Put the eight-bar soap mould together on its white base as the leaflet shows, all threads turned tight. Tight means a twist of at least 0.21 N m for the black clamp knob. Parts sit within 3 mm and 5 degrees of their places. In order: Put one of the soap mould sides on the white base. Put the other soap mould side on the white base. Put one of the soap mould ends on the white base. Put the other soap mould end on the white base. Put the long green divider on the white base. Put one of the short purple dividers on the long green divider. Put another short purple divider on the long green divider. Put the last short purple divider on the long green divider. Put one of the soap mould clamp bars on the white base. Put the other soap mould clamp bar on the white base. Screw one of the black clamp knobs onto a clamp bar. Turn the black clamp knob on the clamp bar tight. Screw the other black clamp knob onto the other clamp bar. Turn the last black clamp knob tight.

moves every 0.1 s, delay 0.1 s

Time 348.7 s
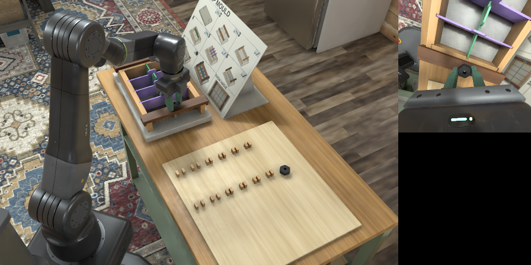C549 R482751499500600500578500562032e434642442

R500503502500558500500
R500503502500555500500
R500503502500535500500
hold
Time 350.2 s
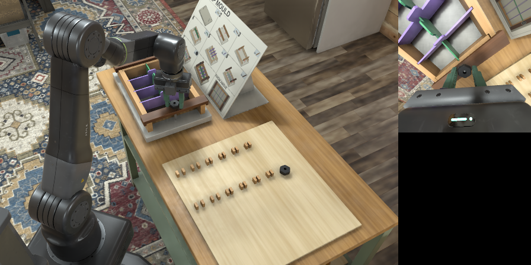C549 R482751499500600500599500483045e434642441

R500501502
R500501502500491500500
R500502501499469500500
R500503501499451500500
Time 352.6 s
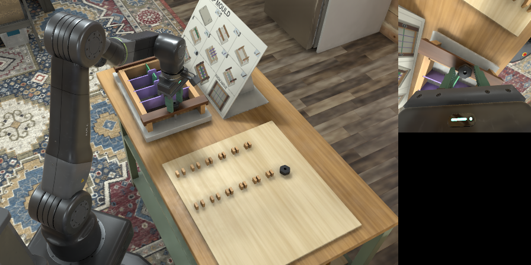C549 R482752499500600500468500405045e434642442

R500502501500443500500
R499501501500451500460
R499501501500473500460
R499501501500492500460
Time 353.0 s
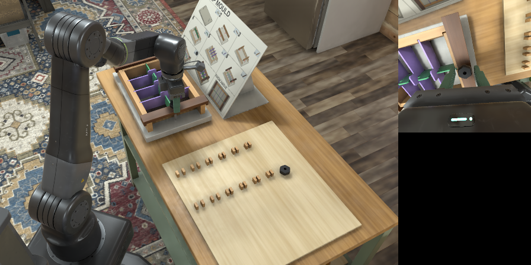C549 R482752499500600500533500406045e434642442

hold
R500502502500500500463
hold
R500502502499509500500
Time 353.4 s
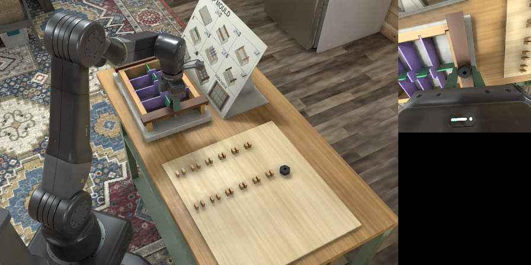C549 R482752499500600500534500406032e434642442

R500502502499532500500
R500502502500551499500
R500502502500558499500
R500502502500558500500
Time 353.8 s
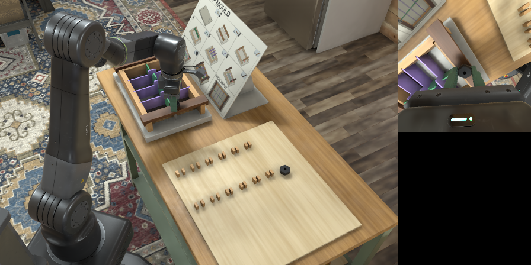C549 R482752499500600500472500404032e434642442

R500502502500558500500
R500502502499559500500
R500502502499559500500
R500502502499559500500
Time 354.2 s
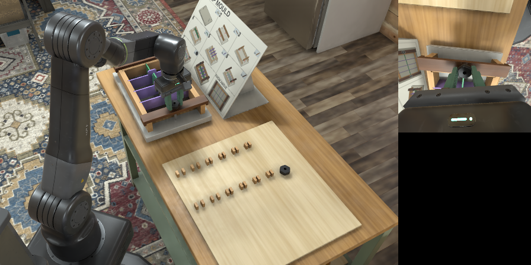C549 R482752499500600500408500460032e434642442

R500502502499559500500
R500502502499558500500
R500502502500558500500
R500502502500559500500
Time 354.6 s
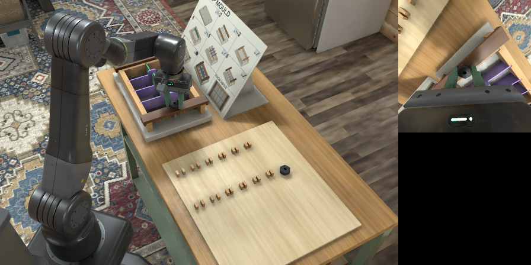C549 R482752499500600500410500544032e434642442

R500502502500559500500
R500502502500559500500
R500502502500559500500
R500502502499558500500
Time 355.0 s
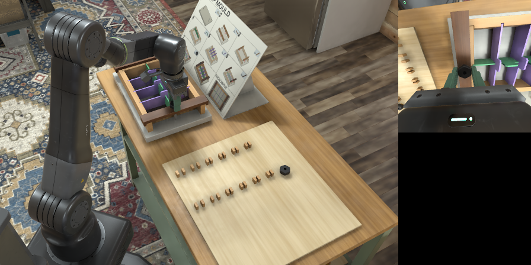C549 R482752499500600500477500597032e434642442

R500502502499558500500
R500502502499559500500
R500502502499559500500
R500502502499559500500
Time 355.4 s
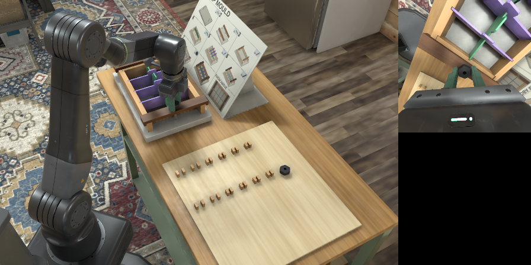C549 R482752499500600500559500581032e434642442

R500502502499559500500
R500502502499559500500
R500502502499558500500
R500502502499549500500
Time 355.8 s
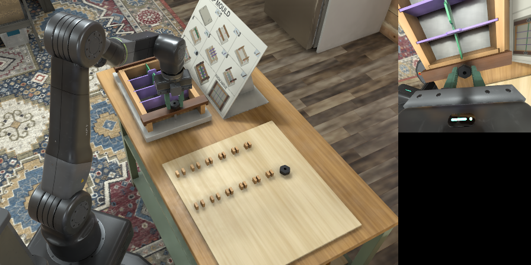C549 R482752499500600500600500506032e434642442

R500502502500528500500
hold
hold
R499501501
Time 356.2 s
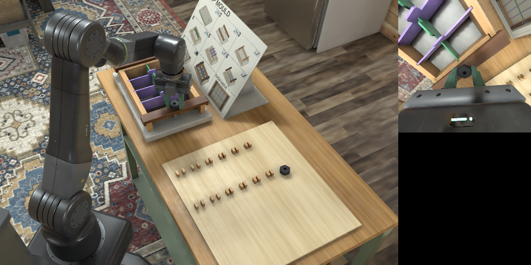C549 R482752499500600500598500482032e434642442

hold
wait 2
R499501501500500500513
hold
hold
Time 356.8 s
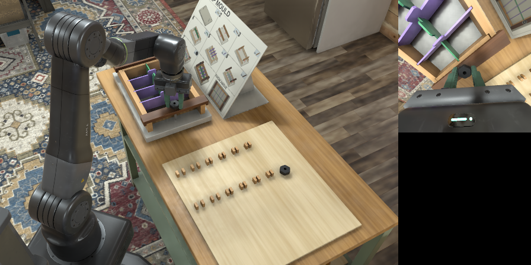C549 R482752499500600500598500482044e434642442

hold
R500502502
R500502502500485500500
R500502502500461500500
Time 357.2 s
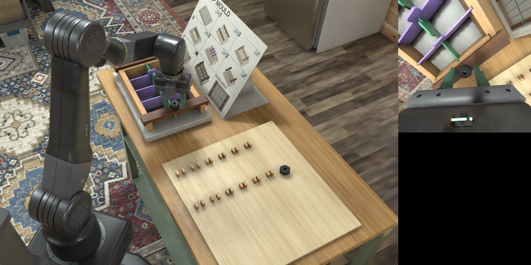C549 R482752499500600500600500491045e434642442

R500502501500447500500
R500502501500443500500
R499502501500442500500
R499501501500442500500
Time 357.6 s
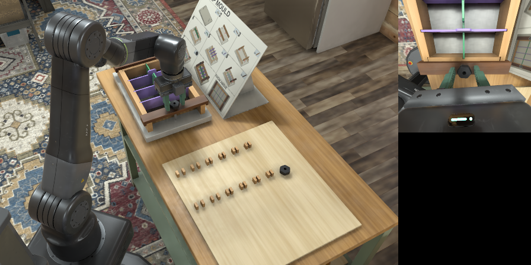C549 R482752499500600500574500567045e434642442

R500501501500442500500
R500501502500442500500
R499502502499442500500
R499502501499442500500
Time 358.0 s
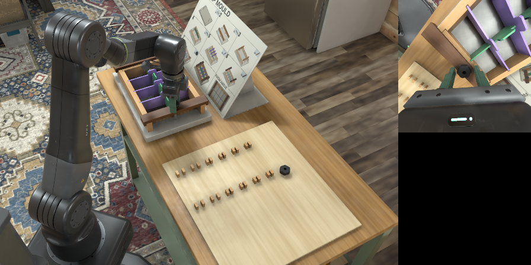C549 R482752499500600500496500600045e434642442

R500502501500442500500
R500501501500442500500
R499501501500442500500
R499501501500442500500
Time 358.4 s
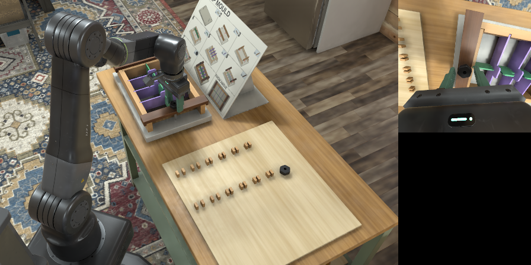C549 R482752499500600500421500561045e434642442

R499502501500442500500
R500502501500442500500
R500501502500442500500
R499501502500442500500
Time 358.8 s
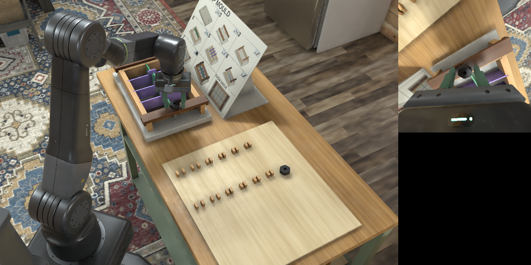C549 R482752499500600500402500478045e434642442

R499502501500442500500
R499502501500443500500
R500501501500443500500
R500501501500442500500
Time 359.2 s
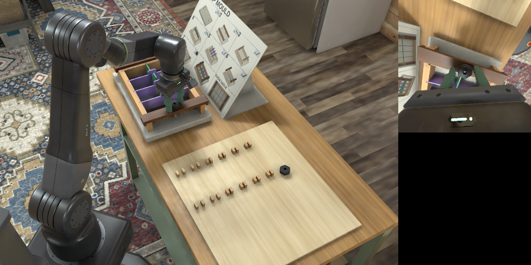C549 R482752499500600500453500412045e434642442

R500502501500442500500
R499502501500442500460
R499501502500457500460
R499501501500481500460
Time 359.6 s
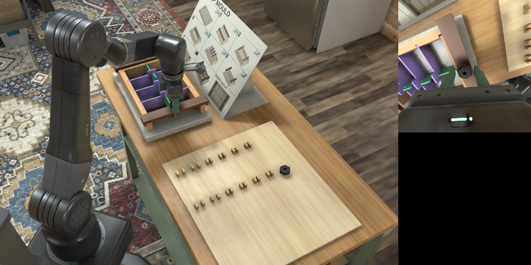C549 R482752499499600500530500405041e434642442

R500502501500496500460
hold
R499502502500515499500
R499502502500539499500
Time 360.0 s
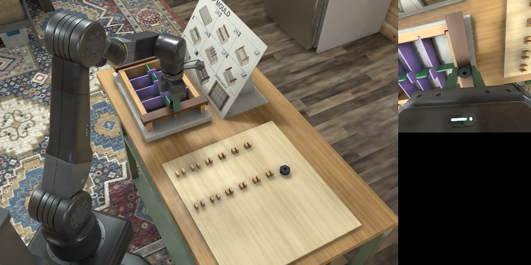C549 R482752499500600500526500403032e434642442

R499502502500554500500
R499502502500558500500
R500502502500558500500
R500502502500558500500
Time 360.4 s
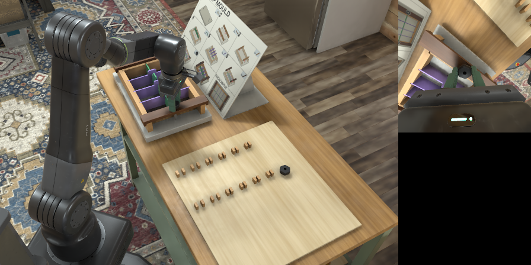C549 R482752499500600500446500416032e434642442

R500502502500559500500
R499502502500559500500
R500502502499559500500
R500502502499559500500
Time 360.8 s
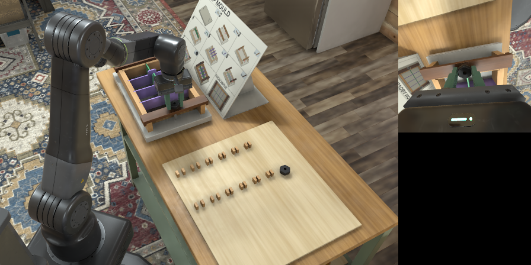C549 R482752499500600500401500487032e434642442

R500502502500559500500
R500502502500559500500
R500502502500558500500
R500502502499558500500
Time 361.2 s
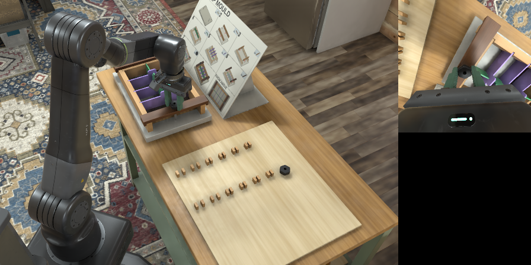C549 R482752499500600500426500568032e434642442

R500502502499559500500
R500502502500559499500
R500502502500559499500
R500502502499559499500
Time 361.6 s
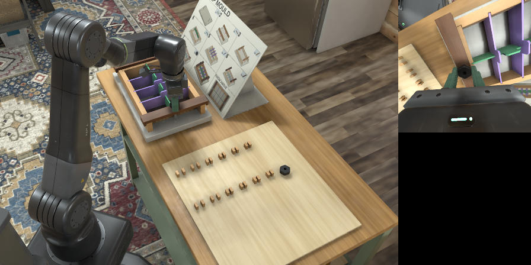C549 R482752499500600500505500600032e434642442

R500502502499558500500
R500502502499558500500
R500502502499559500500
R500502501499559500500
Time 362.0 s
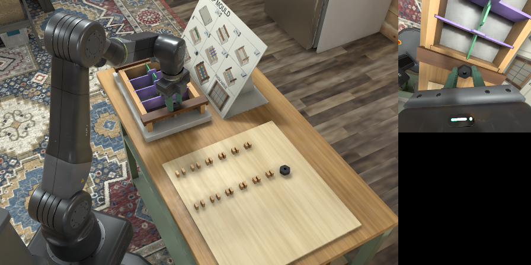C549 R482752499500600500580500560032e434642442

R500502501499558500500
R500502501499558500500
R500502501499543500500
R500502501499519500500
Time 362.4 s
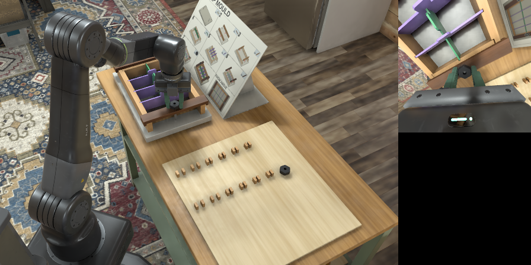C549 R482752499500600500599500486032e434642442

hold
hold
R500502501500500500513
hold
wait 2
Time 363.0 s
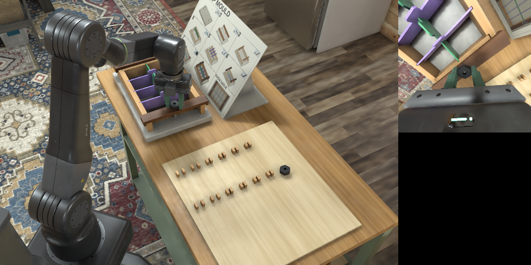C549 R482752499500600500598500482032e434642442

hold
hold
R499501502499495500500
R499501502499475500500
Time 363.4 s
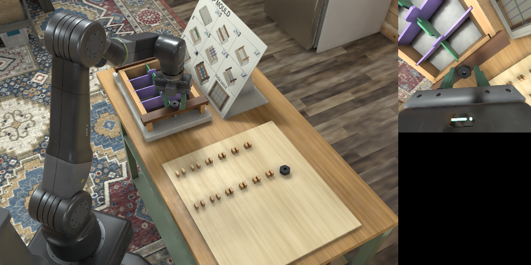C549 R482752499500600500599500485045e434642442

R499502501500454500500
R499502501500446500500
R499501501500445500500
R500501501500444500500
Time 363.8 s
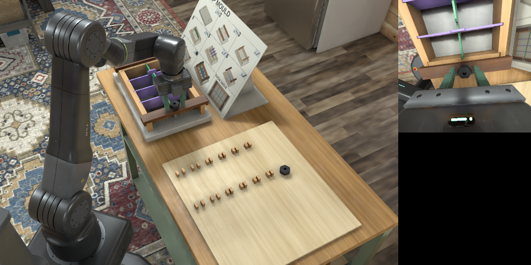C549 R482752499500600500588500547045e434642442

R500501501500444501500
R500502501500445501500
R499502501500445500500
R499502501500444500500
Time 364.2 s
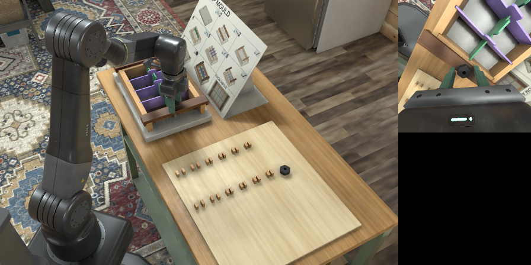C549 R482752499500600500514500599045e434642442

R499501502500444500500
R500501502500444500500
R499501501500445500500
R499502501500445500500
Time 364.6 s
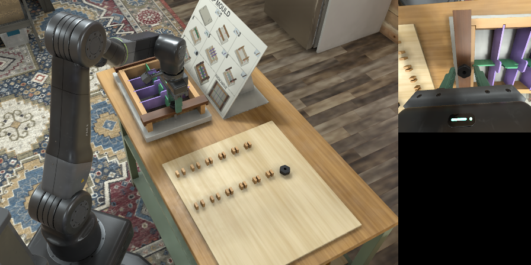C549 R482752499500600500435500576045e434642442

R499502501500444500500
R500502501500444500500
R500501501500445500500
R500501501500445500500
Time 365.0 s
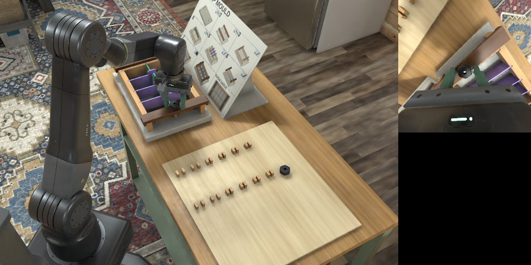C549 R482752499499600500400499503045e434642442

R499501501500444499500
R499502501500444499500
R499502502500450500460
R500501502500470500460
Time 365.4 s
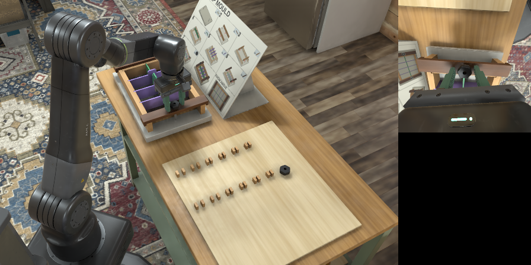C549 R482752499500600500429500430045e434642442

R500501501500490500460
hold
R499502501499500500461
hold
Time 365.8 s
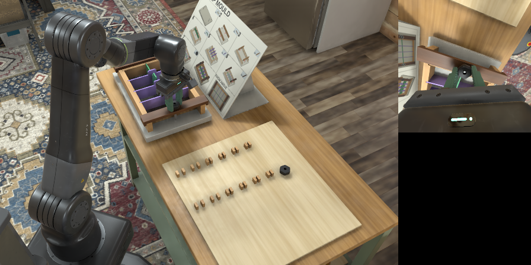C549 R482752499500600500436500424032e434642442

R500502502500506500500
R500502502500527500500
R500502502500547500500
R500502502500556500500
